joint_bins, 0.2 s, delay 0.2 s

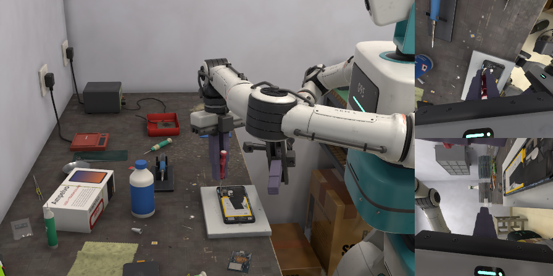R joints 32 65 -75 126 -6 21 -29, 313 -11 86, 16 99 -5, -16 -3 -99, 0. L joints 93 -12 -92 61 96 -95 -163, 439 -100 73, -6 10 -99, -83 -55 -1, 11. Torso joints 274. Base. Camera 432 973 646, 3 -91 -41, -100 -4 1

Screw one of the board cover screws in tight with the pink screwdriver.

128 128 128 128 128 128 128 1 129 128 129 128 128 127 128 0 128 128 128 128
